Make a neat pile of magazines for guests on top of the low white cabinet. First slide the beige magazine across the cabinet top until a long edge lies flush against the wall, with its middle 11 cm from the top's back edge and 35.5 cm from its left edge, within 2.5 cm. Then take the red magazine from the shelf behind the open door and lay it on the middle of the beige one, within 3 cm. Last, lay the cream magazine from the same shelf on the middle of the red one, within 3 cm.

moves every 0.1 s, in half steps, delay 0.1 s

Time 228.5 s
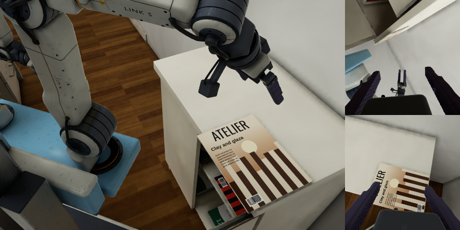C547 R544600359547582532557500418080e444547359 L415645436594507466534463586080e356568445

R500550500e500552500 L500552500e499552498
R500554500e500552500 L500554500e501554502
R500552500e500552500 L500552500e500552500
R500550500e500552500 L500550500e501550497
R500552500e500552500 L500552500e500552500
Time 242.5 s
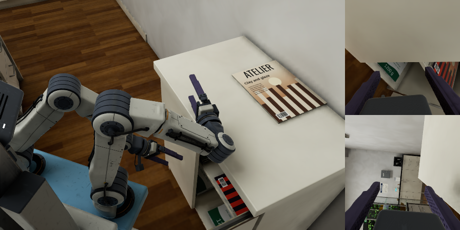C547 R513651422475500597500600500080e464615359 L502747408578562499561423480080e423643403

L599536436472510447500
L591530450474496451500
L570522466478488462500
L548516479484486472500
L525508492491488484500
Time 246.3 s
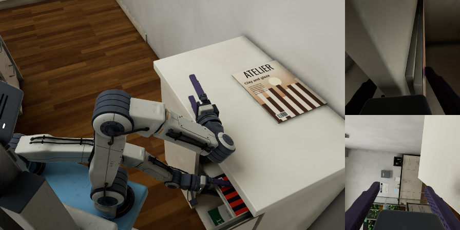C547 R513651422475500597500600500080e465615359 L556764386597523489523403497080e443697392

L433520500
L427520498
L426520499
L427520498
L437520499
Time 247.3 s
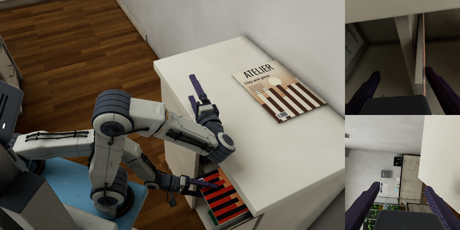C547 R513651422475500597500600500080e464615359 L538764386597523489523403497080e442684392

L491488505499506494500
L484474512498510480500
L482456513495514468500
R500498500 L485450511494514466500
L491464505495510475500
L495480503
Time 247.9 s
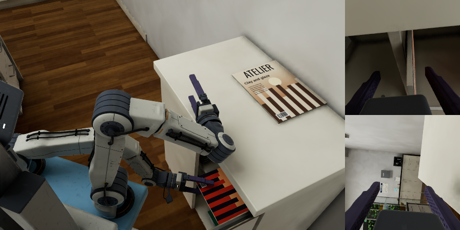C547 R513651422475500597500600500080e464615359 L535757388598507482507400499080e442686398

L498492501499502494500
L500498500501500497460
L500500500500500500460
L500500500500500500460
L500500500500500500460
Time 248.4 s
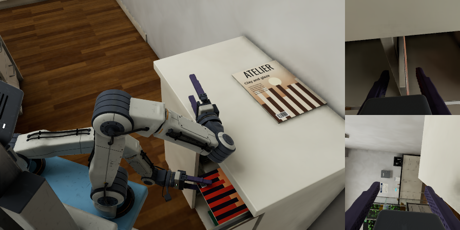C547 R513651422475500597500600500080e464615359 L535756388598503480503400499040e442687398

L500500500
hold
L499506498
L497494499
L494478497
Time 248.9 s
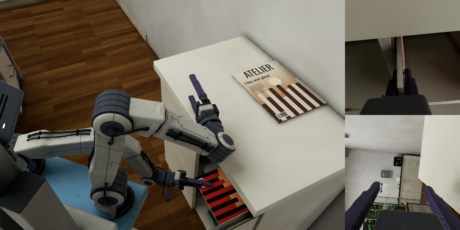C547 R513651422475500597500600500080e464615359 L535755388598500480500400500007e442688398

L487456494
L482440492
L486446492
hold
L499486498
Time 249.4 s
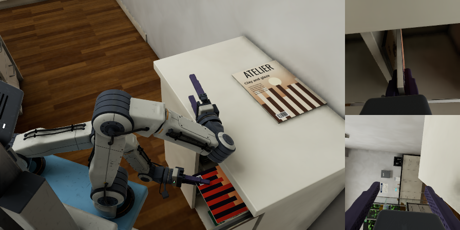C547 R513651422475500597500600500080e464615359 L532747387598505480505400499007e441676397

hold
hold
L500498500500500496500
hold
hold
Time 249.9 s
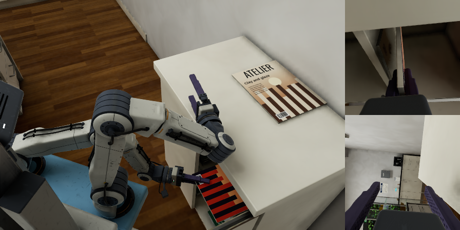C547 R513651422475500597500600500080e464615359 L532746387598504480504400499007e441676397

L500498500500500496500
hold
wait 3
L500496500
hold
hold
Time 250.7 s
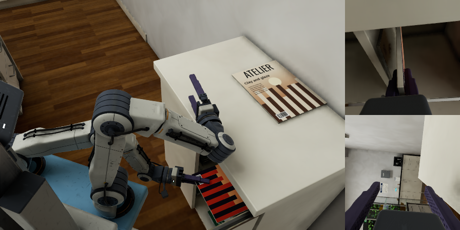C547 R513651422475500597500600500080e464615359 L532746387598503480503400499007e441677397

L488498495500508493500
L470502488501518486500
L433506481502532480500
L396510477501542478500
L364510484503548485500
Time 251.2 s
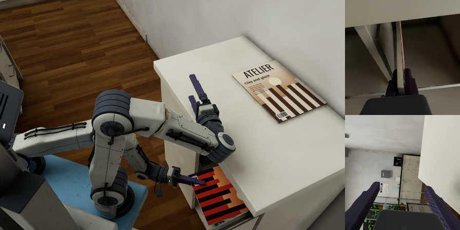C547 R513651422475500597500600500080e464615359 L523747384594495465494400498007e441680403

L345506495499550491500
L340502514502552499500
L338498532502550503500
L345496551505548509500
L349494567508544509500
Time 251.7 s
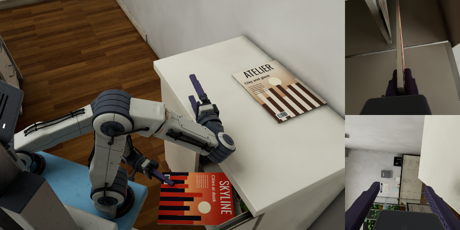C547 R513651422475500597500600500080e464615359 L490748387574497433494400498007e433677425

L356492579510540510500
L362492589514536508500
L370490599517530509500
L379486610518526508500
L395474619518518508500
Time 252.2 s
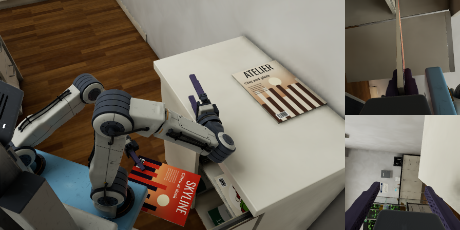C547 R513651422475500597500600500080e464615359 L462746406553511416500401487007e415668446

L413458625517510506500
L431432621515502505500
L443406609511496503500
L450380585503492501500
L453362558497490499500
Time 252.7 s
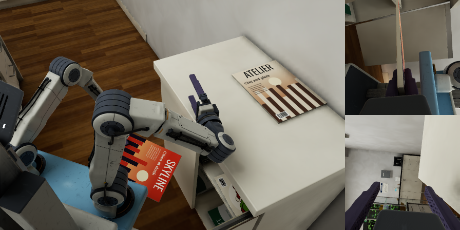C547 R513651422475500597500600500080e464615359 L446732430550523416504403476007e396653452

L454350529492490498500
L457344509491490496500
L459342494489492493500
L462340483488494491500
L468340477487494489500
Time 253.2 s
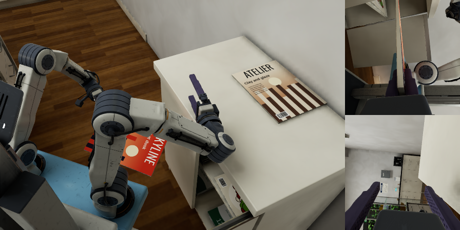C547 R513651422475500597500600500080e464615359 L437700432556517419504402482007e382633440

L475338477488494486500
L495340487489490485500
L517344502489484485500
L552362530488478486500
L582386557485474490500
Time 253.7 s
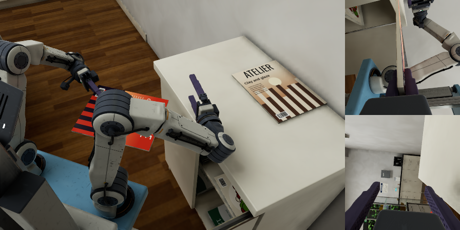C547 R513651422475500597500600500080e464615359 L438667431565507424497401488007e374621423

L607416581485472495500
L620438595487472498500
L626456602488470500500
L629466603488470500500
L625474601490470499500
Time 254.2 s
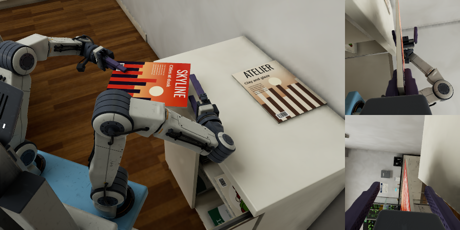C547 R513651422475500597500600500080e464615359 L462653450579501439498400496007e380625429

L614478593493472500500
L591484577493478500500
L567488556495484499500
L540494532496490498500
L521498516
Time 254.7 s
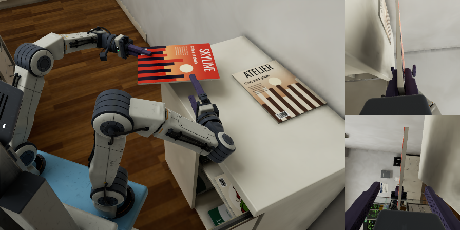C547 R513651422475500597500600500080e464615359 L480650465587500451500400500007e387632435

hold
hold
hold
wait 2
R502498515500494500492
R504498535500486500477
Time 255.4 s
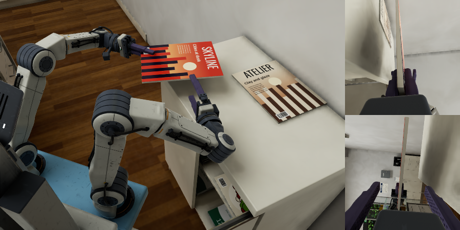C547 R513651422475500597500600500078e465615359 L481650465587500452500400500007e388632435

R509498559500476500500
R509496576500468500485
R502496582500468500500
R490496578502472499494
R482498561502480499500
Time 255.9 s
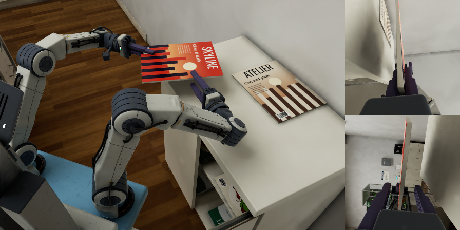C547 R514650436457500590500600500036e477619365 L481650465587500452500400500007e388632435

R482500545500488500500
R487500526500494500500
hold
hold
R499500498500500500464
